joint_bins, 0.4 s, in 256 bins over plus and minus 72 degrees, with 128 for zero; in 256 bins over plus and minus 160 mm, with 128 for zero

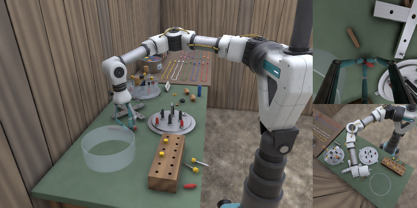R joints 101 38 -111 73 -77 81 12, 605 -206 24, -12 -1 -99, -93 -34 12, 13, tips 0 -12 199, 11 7 200, -12 6 199. Torso joints 305. Base. Camera 489 738 625, -2 -89 -45, -100 3 -2

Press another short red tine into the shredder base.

127 128 128 128 128 127 128 0 128 128 128 128 128 128 129 128 128 128 128 128 128
